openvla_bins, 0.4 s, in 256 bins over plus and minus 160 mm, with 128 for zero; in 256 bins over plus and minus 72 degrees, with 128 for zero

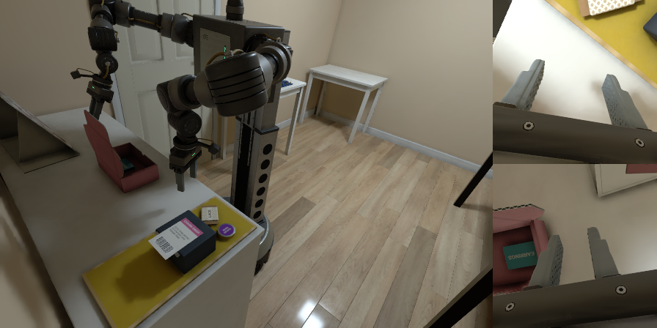R -595 -188 967, -37 90 23, -72 -43 54, 30. L -189 54 794, -10 83 55, -32 50 -81, 67. Base. Camera 1407, 9 -83 -55

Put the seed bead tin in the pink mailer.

128 128 128 128 128 128 69 193 163 93 130 117 121 155 128 128 128
